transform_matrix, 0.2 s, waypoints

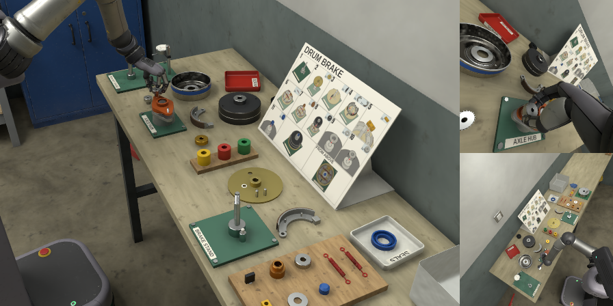R 491 -100 96, 0 0 -100, 68 -73 0, 20, tips 13 21 104, 20 55 105, 5 54 105, -8 34 49. Base. Camera -157 -1414 898, 47 66 -59, 82 -58 0
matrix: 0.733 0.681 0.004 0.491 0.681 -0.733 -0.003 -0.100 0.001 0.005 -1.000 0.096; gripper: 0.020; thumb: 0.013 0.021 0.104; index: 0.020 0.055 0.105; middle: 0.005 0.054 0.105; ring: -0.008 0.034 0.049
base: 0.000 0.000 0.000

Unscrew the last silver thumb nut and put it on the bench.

matrix: 0.115 0.993 0.005 0.490 0.993 -0.115 0.001 -0.099 0.002 0.005 -1.000 0.097; gripper: 0.006; thumb: 0.013 0.041 0.099; index: 0.019 0.048 0.103; middle: 0.005 0.045 0.102; ring: -0.008 0.035 0.048
